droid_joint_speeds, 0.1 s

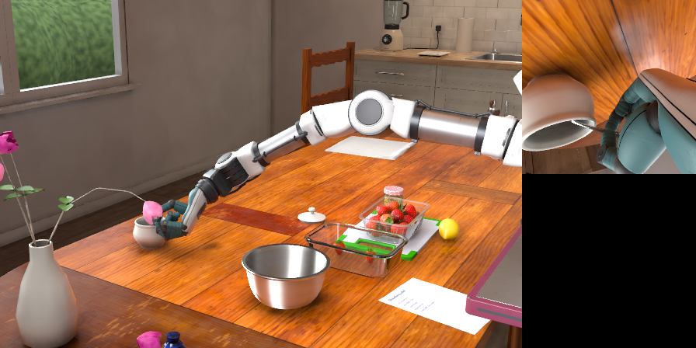R joints -4 77 17 46 57 39 127, 1140 210 78, 79 61 -8, -44 48 -76, 0, tips 19 37 106, 19 50 107, 7 45 62, -10 43 55. Camera 103 1327 643, 52 -81 -28, -84 -54 0

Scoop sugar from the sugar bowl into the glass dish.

[-0.11, -0.19, -0.10, 0.32, -0.11, -0.54, -0.40, 0.99, -0.001, 0.014, -0.010, 0.000, -0.010, -0.010, 0.000, 0.000, 0.000, 0.000, 0.000, 0.000]
